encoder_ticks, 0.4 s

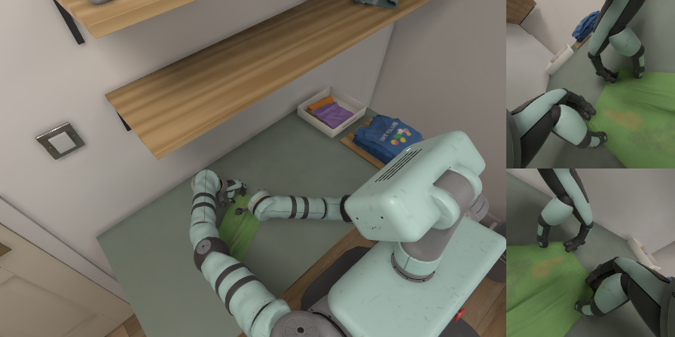R joints 48 0 -40 83 41 -141 145, 515 -13 794, 6 3 -100, 70 -71 2, 32, tips 12 17 104, 18 62 105, 4 62 105. L joints 77 22 -64 40 128 -71 -45, 604 28 793, -6 -2 -100, -11 99 -1, 32, tips 13 -17 104, 18 -62 105, 3 -61 105. Torso joints 215. Base. Camera 61 306 1720, 52 -34 -78, -62 -78 -7
2597,2050,1588,2991,2517,444,3703,32,12,17,104,18,62,105,4,62,105,2921,2295,1315,2498,3509,1237,1540,32,13,-17,104,18,-62,105,3,-61,105,215,0,0,2048

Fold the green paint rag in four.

2599,2050,1586,2985,2516,451,3702,27,13,20,104,18,58,105,4,59,105,2921,2287,1318,2481,3511,1235,1529,27,13,-21,104,18,-58,105,3,-59,106,215,0,0,2048
